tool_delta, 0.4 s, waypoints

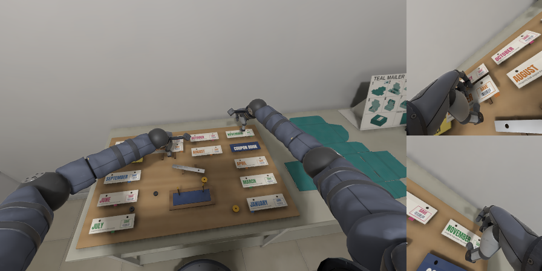R 190 606 633, 0 100 0, -13 0 99, 37, tips 15 11 113, 15 83 114, 6 44 74, -10 40 66, -21 39 60. L -157 625 489, 0 100 0, 13 0 -99, 25, tips 16 -19 106, 16 -75 108, 6 -43 69, -10 -41 62, -21 -40 56. Base. Camera 1550, 0 73 68, 100 0 0

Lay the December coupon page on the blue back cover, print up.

R500500500500500500501t499499500i500500500m500501500r500500501l501500500 L527552448500500500498t500500500i500502499m500500501r500500500l501500501 B500500500
